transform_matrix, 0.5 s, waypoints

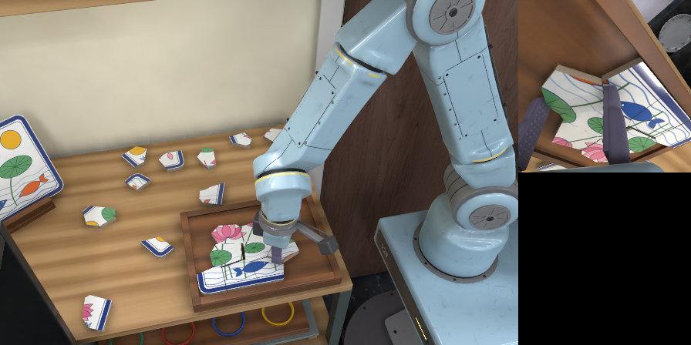R 433 -3 895, 3 7 -100, 49 87 7, 54. Base. Camera 568 486 1648, -14 -67 -73, -98 21 -1
matrix: -0.870 0.492 0.033 0.433 0.493 0.868 0.066 -0.003 0.004 0.074 -0.997 0.895; gripper: 0.054
base: 0.000 0.000 0.000

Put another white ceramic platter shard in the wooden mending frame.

matrix: -0.870 0.492 0.032 0.433 0.493 0.867 0.066 -0.003 0.005 0.073 -0.997 0.895; gripper: 0.069
base: 0.000 0.001 0.000
